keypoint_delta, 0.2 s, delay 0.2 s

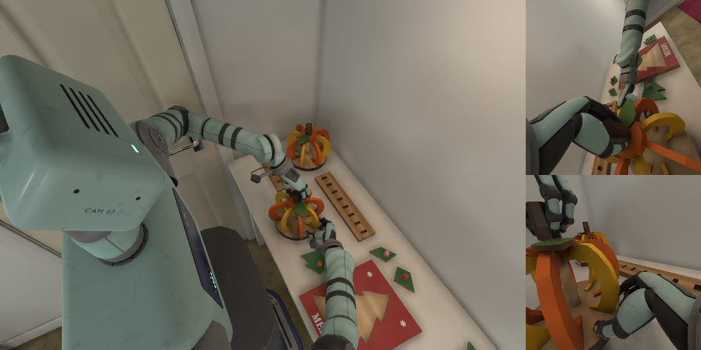R 85 906 437, -61 61 51, 64 0 77, 28, tips 13 12 104, 12 67 105, 6 37 62. L 30 778 483, -1 100 1, -89 -1 46, 20, tips 13 -23 104, 20 -57 106, 5 -56 105. Base. Camera 936, -8 80 59, 100 10 0

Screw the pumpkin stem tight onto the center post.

R499505500498501495503501502t493499500i498502500m500500499 L501501502533499506469499492t501489497i499507498m500506499 B500500500
